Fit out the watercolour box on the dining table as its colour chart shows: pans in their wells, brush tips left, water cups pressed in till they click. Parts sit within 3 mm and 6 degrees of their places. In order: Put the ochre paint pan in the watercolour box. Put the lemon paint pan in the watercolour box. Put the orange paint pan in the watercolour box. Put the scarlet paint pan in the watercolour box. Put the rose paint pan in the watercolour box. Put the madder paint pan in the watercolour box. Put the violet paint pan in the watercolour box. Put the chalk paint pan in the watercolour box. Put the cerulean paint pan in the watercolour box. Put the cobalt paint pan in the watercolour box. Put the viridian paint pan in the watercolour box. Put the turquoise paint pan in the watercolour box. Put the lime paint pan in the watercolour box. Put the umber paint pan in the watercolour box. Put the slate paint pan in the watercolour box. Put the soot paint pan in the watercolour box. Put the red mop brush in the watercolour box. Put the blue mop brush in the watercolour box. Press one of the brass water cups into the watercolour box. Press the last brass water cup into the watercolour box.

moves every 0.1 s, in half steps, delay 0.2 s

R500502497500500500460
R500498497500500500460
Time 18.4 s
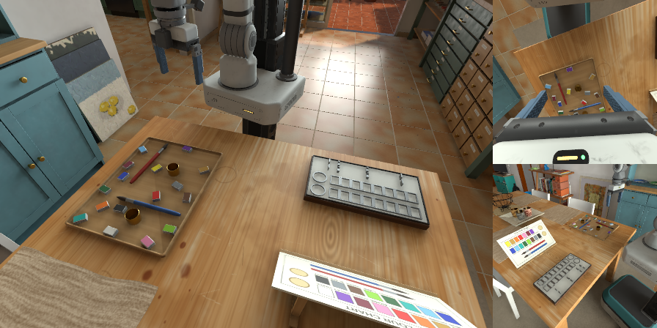C544 R456577412500600500585500448110e490478487

R500494497500500500460
R501490496500502500460
R501490496500504500460
R504494493500508500460
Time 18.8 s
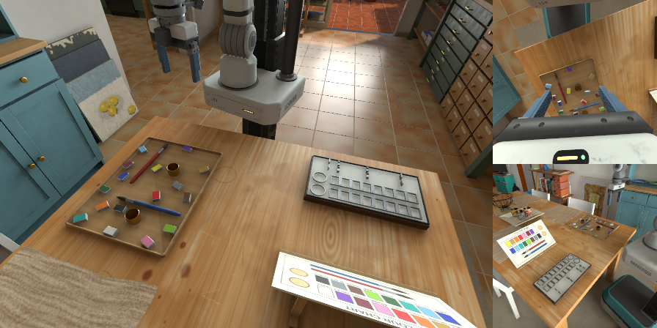C544 R456575411500600500585500448084e490478488

R506498487500510500460
R506502481500512500463
R506504478500512500500
R507504480501512499500
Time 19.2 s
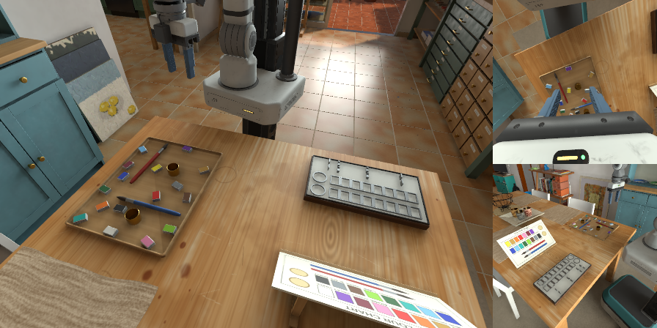C544 R457574409500600500581500442048e490478487

R507504480501512499500
R509502478500514500500
R509502478499514501500
R507504480500512500500
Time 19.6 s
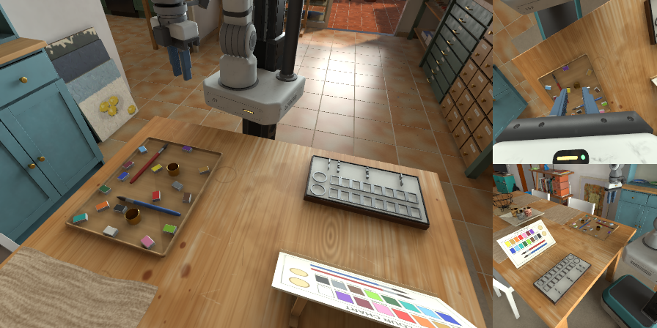C544 R459574405500600500575500434029e489478484

R507504480500512500500
R507504477500512500500
R509504478500512500500
R509518478500512500500
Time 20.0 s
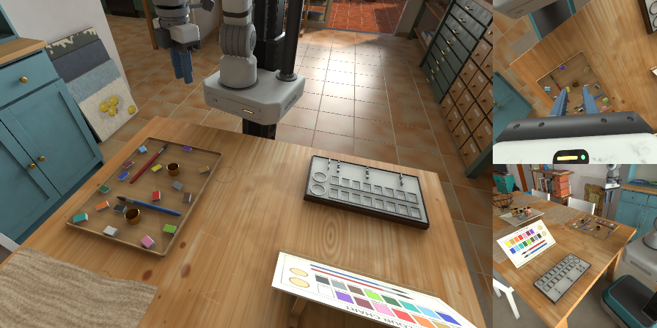C544 R460574401500600500569500427029e488478481

R507540480500512500500
R507564480500512500500
R507586477500512500500
R507600477500512500500
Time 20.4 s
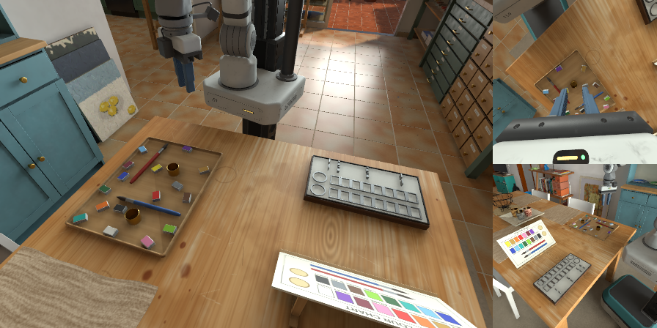C544 R462582397500600500562500421029e487479474

R509606478500512500500
R507604480500514500500
R507604480500514500500
R507604480499512499500
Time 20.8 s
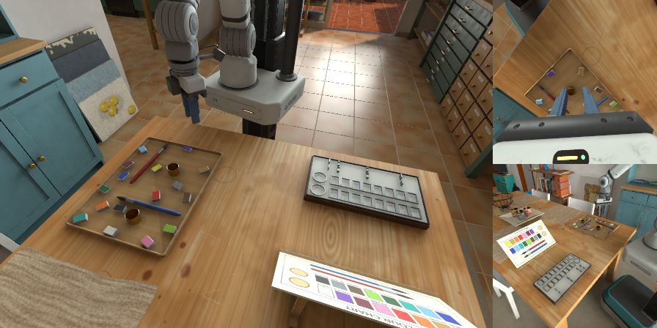C544 R464603393500600501554501416029e483484459

R507604480499512499500
R507600483500512500500
R505592486499512501500
R502570491499510501500
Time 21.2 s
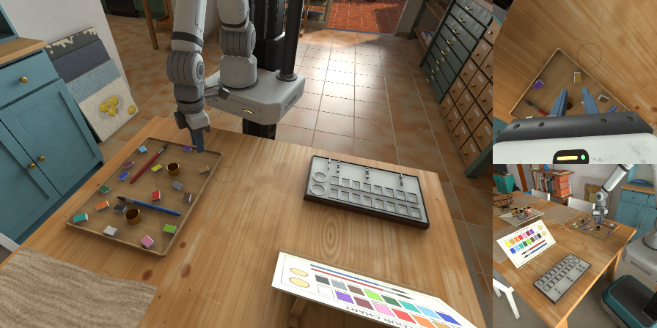C544 R465625389500600501546500411029e479492441

R501540496
R500518497
hold
hold
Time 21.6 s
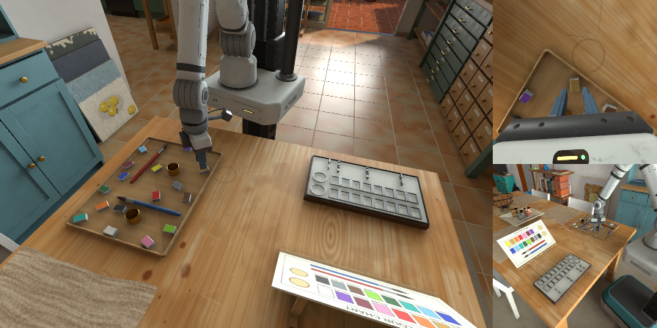C544 R466635388500600500542500409029e477497433

hold
R501504499
R500506497
R500512497
R500518497
R500524497
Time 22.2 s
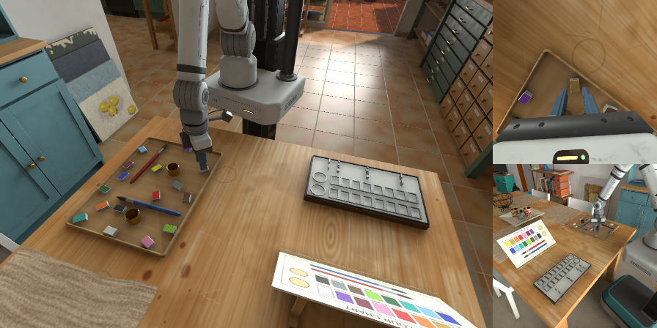C544 R466636388500600500542500409029e477498433

R500526497
R500524497
R500518497
R500514500
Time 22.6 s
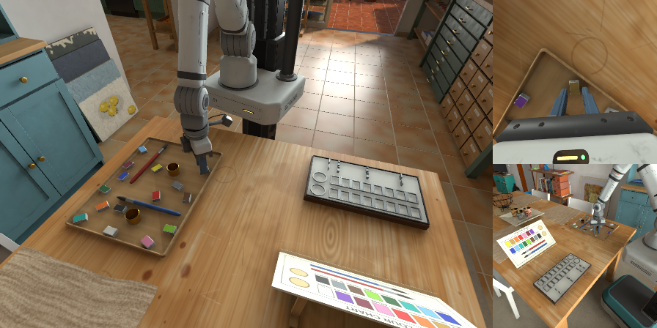C544 R466640388500600500542500409029e476500429

hold
hold
R500504497
hold
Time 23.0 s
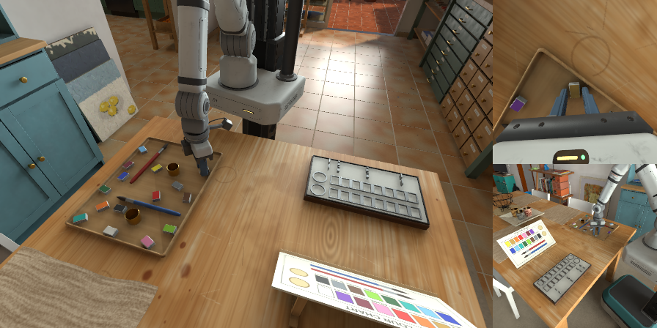C544 R466642388500600500542500409029e476501428

hold
R500506497
R500506494
hold
R500504497
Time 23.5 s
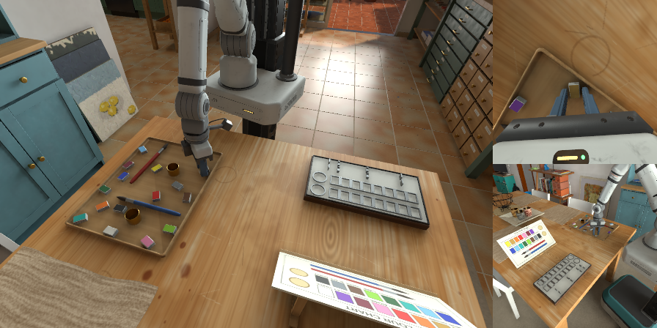C544 R465642388500600500542500409029e476502428

R500504500
R500504500500500500489
hold
hold
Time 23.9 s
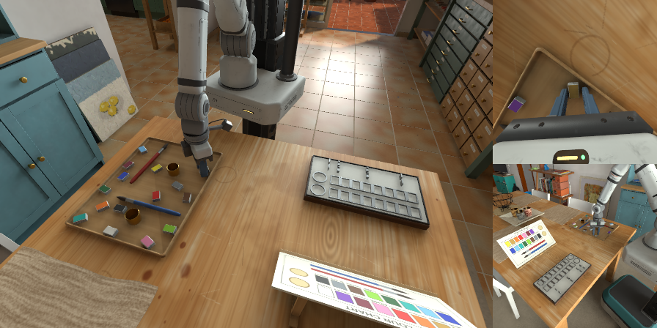C544 R465643388500600500542500409029e476502428

hold
R500502497
R500496497
R501484499
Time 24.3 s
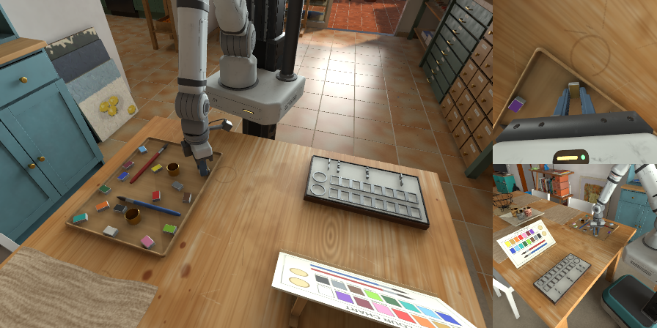C544 R465642388500600500542500409020e476502428

R508468497501498499500
R518454495501494499500
R542456486500490500500
R568466478499486501500
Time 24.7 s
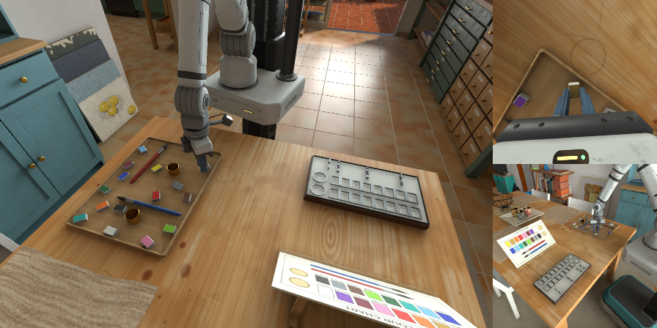C544 R467635387500600500543500410020e478497433

R590482471497482500500
R601496467499482499500
R604502467499484499500
R606504465499484499500
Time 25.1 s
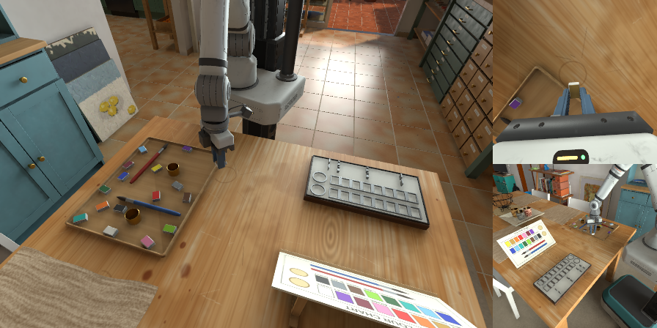C544 R485630382500600499554499416020e488495434

R606504468496484499500
R606504468496484499500
R606502465496484499500
R606504465496484499500
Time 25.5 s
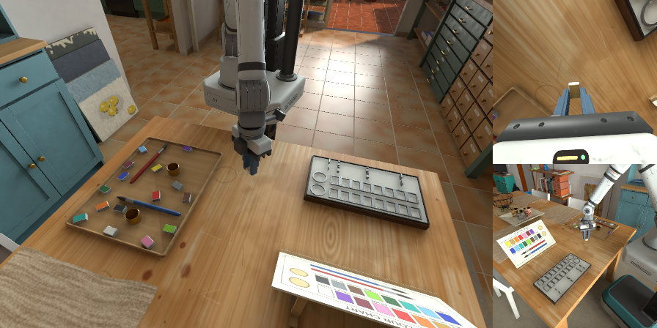C544 R508630375500600496564497423020e500497432

R606504468497482497500
R606504468497482497500
R604504467496484499500
R606502465496484499500
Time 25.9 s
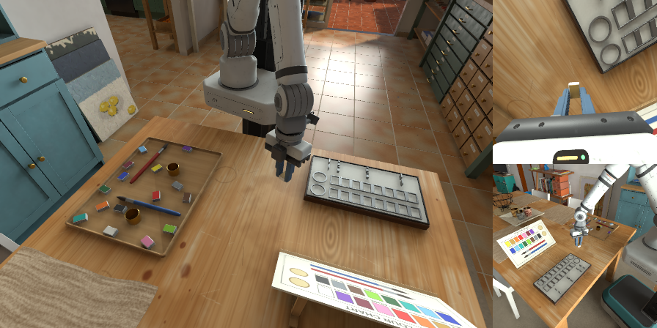C544 R531630369501600494573495432020e512502429

R607502467496484496500
R606504468496484496500
R604504467496484499500
R604504467496482499500
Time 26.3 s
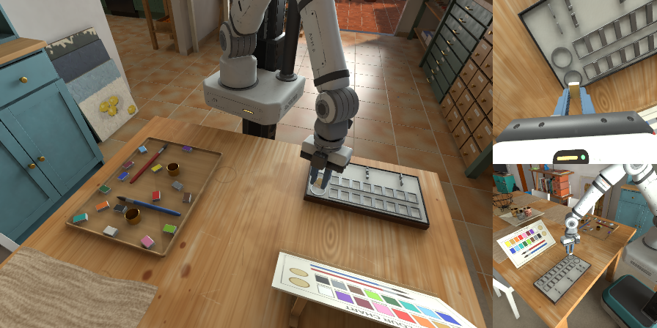C544 R554630362503600491580492441020e523508427

R604502467497482497500
R606502468497484497500
R606504468497484497500
R606504468497484497500
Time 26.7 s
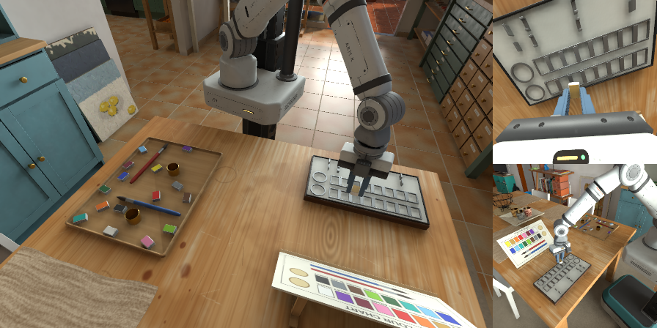C544 R577630355505599489587490452020e534516424

R600504469499484499500
R592506472499484499500
R567514479499484499500
R542522486500486497500
